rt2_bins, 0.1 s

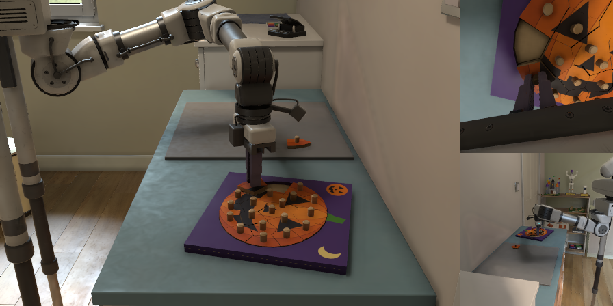R 606 -360 821, 1 -1 -100, 2 -100 1, 10. Base. Camera 342 -1174 1229, 24 89 -38, 96 -26 -1

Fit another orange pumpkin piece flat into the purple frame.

0 129 128 126 128 128 128 255 128 128 128
